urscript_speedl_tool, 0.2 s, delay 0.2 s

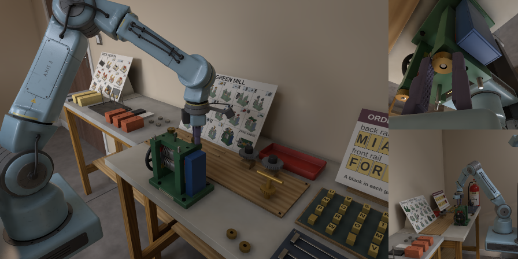R 5 337 652, 0 100 1, 17 1 -99, 23. Base. Camera 1369, 0 42 91, 100 1 0

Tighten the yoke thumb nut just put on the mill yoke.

speedl(in_tool([0.011, 0.012, -0.002, -0.01, -0.02, -0.81]), a=5)
rq_move(119)
set_base([0.000, 0.000, 0.00])
